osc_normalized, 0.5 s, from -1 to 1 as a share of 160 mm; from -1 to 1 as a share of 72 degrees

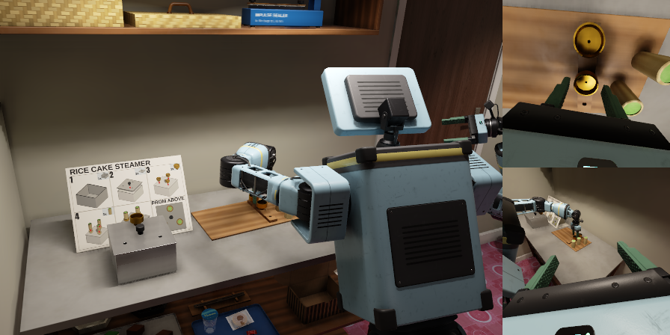R 278 -347 1236, 59 77 -25, 80 -50 34, 110. L 602 220 865, 0 1 -100, 4 -100 -1, 59. Base. Camera -856 716 1642, 89 -27 -38, -28 -96 4

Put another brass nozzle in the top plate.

[0.000, 0.000, 0.000, 0.000, 0.000, 0.000, -1.00, -0.003, 0.000, -0.132, 0.000, 0.000, 0.000, -0.07, 0.000, 0.000, 0.000]
